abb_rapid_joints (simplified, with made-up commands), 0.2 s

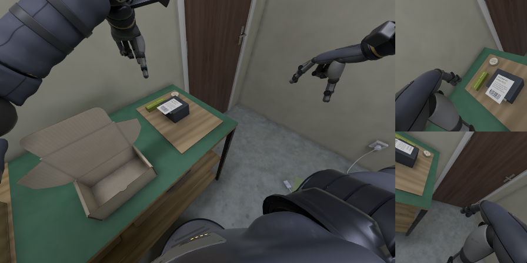R joints -33 75 80 114 89 -101 10, 347 -503 297, 0 0 -100, 100 0 0, 96, tips 15 -12 123, 24 105 124, 6 106 125, -10 40 66, -21 39 60. L joints 102 7 -68 73 60 -99 59, 611 -24 335, 0 0 -100, -100 0 0, 96, tips 15 12 123, 23 -106 124, 6 -106 125, -10 -40 66, -21 -40 59. Torso joints 671. Base. Camera 123 -29 529, 60 -24 -76, -37 -93 0
T_ROB_R: MoveAbsJ [-32.9,74.7,80.4,114.4,89.4,-101.3,9.5], v10, fine, tool0;
T_ROB_R: g_MoveTo 96.0;
T_ROB_R: Set_thumb [15.0,-12.3,123.0];
T_ROB_R: Set_index [23.7,105.4,124.3];
T_ROB_R: Set_middle [6.1,106.3,125.3];
T_ROB_R: Set_ring [-9.9,40.0,66.3];
T_ROB_R: Set_little [-21.1,39.0,60.0];
T_ROB_L: MoveAbsJ [101.6,6.9,-68.0,73.5,60.3,-99.1,59.2], v10, fine, tool0;
T_ROB_L: g_MoveTo 96.0;
T_ROB_L: Set_thumb [15.1,12.3,123.0];
T_ROB_L: Set_index [23.2,-105.6,124.3];
T_ROB_L: Set_middle [5.9,-106.2,125.3];
T_ROB_L: Set_ring [-9.6,-39.9,66.5];
T_ROB_L: Set_little [-20.8,-39.5,59.3];
Set_torso [670.9];
Set_base [0.0,0.0,0.0];

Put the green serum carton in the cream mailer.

T_ROB_R: MoveAbsJ [-32.8,74.6,80.5,114.5,89.4,-101.3,9.5], v400, fine, tool0;
T_ROB_R: Set_thumb [14.9,-12.0,123.1];
T_ROB_R: Set_index [23.8,105.4,124.3];
T_ROB_R: Set_middle [5.4,106.3,125.3];
T_ROB_R: Set_ring [-10.0,40.3,66.3];
T_ROB_R: Set_little [-21.4,39.2,60.2];
T_ROB_L: MoveAbsJ [101.6,6.9,-68.0,73.6,60.2,-99.2,59.3], v400, fine, tool0;
T_ROB_L: Set_thumb [15.1,12.0,123.1];
T_ROB_L: Set_index [22.6,-105.7,124.2];
T_ROB_L: Set_middle [5.5,-106.2,125.3];
T_ROB_L: Set_ring [-9.7,-39.8,66.3];
T_ROB_L: Set_little [-20.6,-39.5,59.3];
Set_base [0.0,0.0,6.9];
